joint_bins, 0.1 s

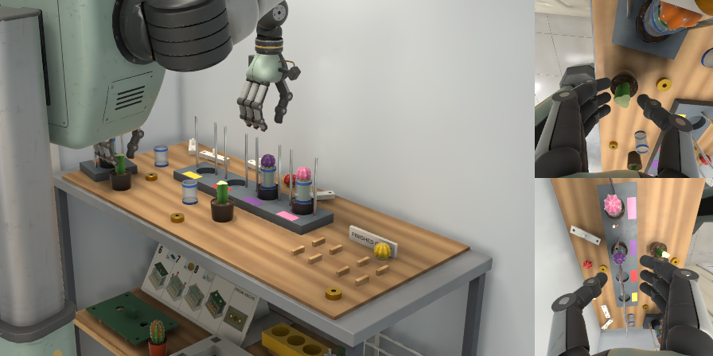R joints 104 2 -115 69 -72 24 -11, 594 -5 1058, -3 0 -100, -98 20 3, 47, tips 0 -34 145, 23 31 147, 0 32 147, -23 31 147. L joints 98 54 -124 101 -63 1 -55, 486 343 933, -3 0 -100, 98 -20 -3, 38, tips 0 29 145, 23 -27 146, 0 -27 146, -23 -27 146. Torso joints 848. Base. Camera -799 -981 1578, 76 53 -36, 57 -82 1

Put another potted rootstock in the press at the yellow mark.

128 128 128 128 128 128 128 95 128 128 128 128 128 128 128 128 128 128 128 128 128 128 128 128 128 128 128 77 128 128 128 128 128 128 128 128 128 128 128 128 128 128 128 128
